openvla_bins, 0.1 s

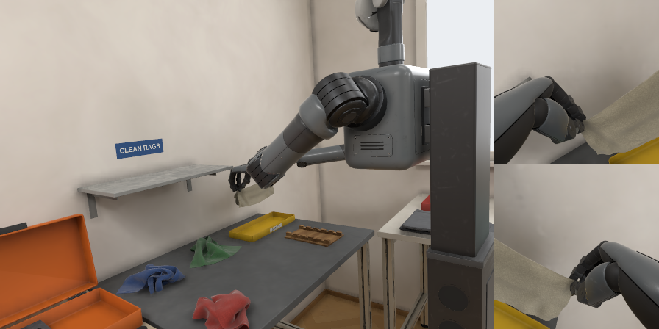R 110 60 1612, -22 90 37, -73 -41 55, 0, tips 17 46 120, 24 58 125, 6 56 124, -13 51 121. L -35 99 1435, -22 90 37, 76 40 -51, 0, tips 15 -40 123, 24 -52 125, 6 -52 125, -13 -48 121. Base. Camera 502, -8 -99 -13

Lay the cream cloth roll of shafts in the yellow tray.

126 127 134 129 127 129 0 128 128 128 128 128 128 128 128 128 128 128 128 127 128 134 129 128 129 0 128 128 128 128 128 128 128 128 128 128 128 128 128 128 128
